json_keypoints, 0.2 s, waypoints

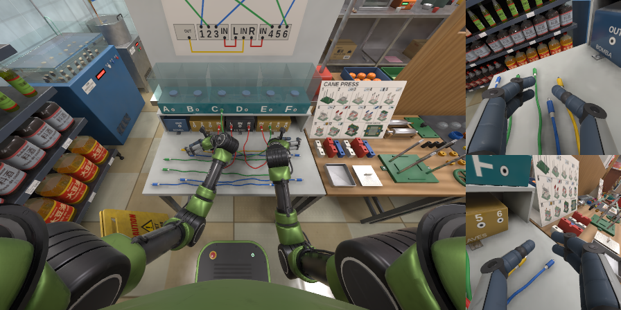R 594 -290 928, 55 -77 -33, -68 -64 36, 26, tips 0 -22 146, 12 21 147, -12 21 147. L 580 213 888, 2 91 -40, 91 -18 -37, 26, tips 0 22 145, 12 -21 147, -12 -21 147. Base. Head 0 55. Camera 105 -1 1503, 57 0 -82, 0 -100 0
{"right": {"points": [528.4, -198.1, 967.8, 609.8, -275.5, 919.8, 578.6, -304.9, 936.1], "thumb": [0.0, -22.1, 145.7], "index": [11.5, 20.8, 146.7], "middle": [-11.5, 21.0, 146.9]}, "left": {"points": [577.3, 103.5, 936.3, 600.4, 209.1, 879.2, 558.8, 217.4, 896.2], "thumb": [0.0, 22.0, 145.2], "index": [11.5, -20.6, 146.8], "middle": [-11.5, -20.9, 146.8]}, "base": [0.0, 0.0, 0.000], "head": [-0.002, 0.958]}

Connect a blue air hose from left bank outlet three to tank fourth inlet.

{"right": {"points": [538.8, -213.1, 959.1, 602.1, -303.9, 907.4, 565.4, -327.0, 923.9], "thumb": [0.0, -22.6, 145.7], "index": [11.5, 20.9, 146.6], "middle": [-11.5, 21.1, 146.8]}, "left": {"points": [577.8, 103.3, 931.7, 600.8, 208.8, 874.7, 559.3, 217.1, 891.5], "thumb": [0.0, 22.3, 145.5], "index": [11.5, -20.7, 146.7], "middle": [-11.5, -21.5, 146.7]}}
